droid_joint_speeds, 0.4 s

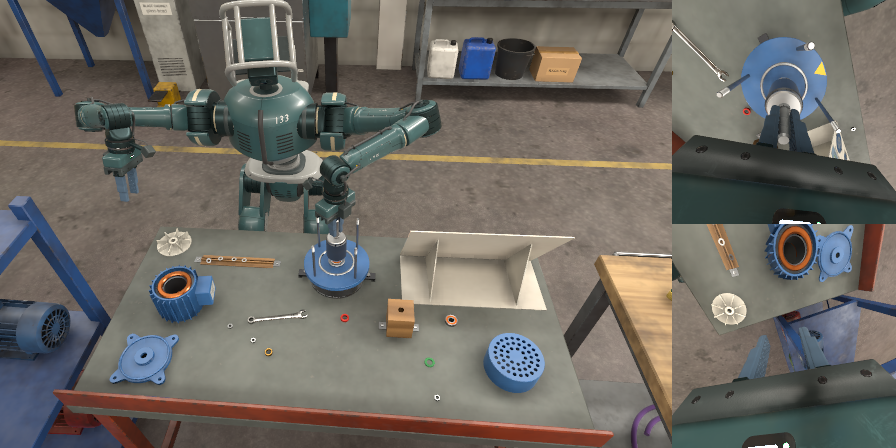R joints 118 67 -87 114 -82 104 -42, 415 -313 1087, 26 -6 -96, 96 0 26, 42. L joints 129 55 -124 116 110 -81 104, 401 247 970, 0 0 -100, -78 63 0, 14. Torso joints 330. Base. Camera 1273 334 1839, -72 -7 -69, -8 100 -1

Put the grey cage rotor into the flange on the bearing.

[0.00, 0.00, 0.00, 0.00, 0.00, 0.00, 0.00, 0.62, -0.06, 0.00, -0.04, 0.02, -0.06, 0.08, 0.01, 1.00, 0.000, 0.000, 0.000, 0.000]
